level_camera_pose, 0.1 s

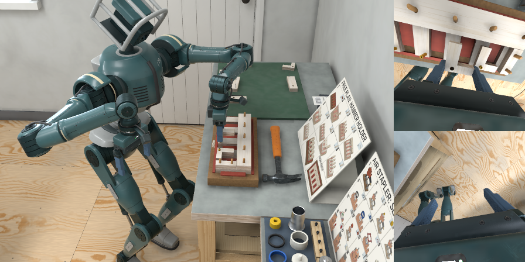R -224 857 1086, 0 100 0, -59 0 -81, 110. L 64 929 1339, 2 100 0, -12 0 -99, 62. Base. Camera 1899, -2 56 83, 100 3 0
R444714522500600500441500419110 L516732585502600500488500401062 B500500500

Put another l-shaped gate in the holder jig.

L516734585502600500488500401053
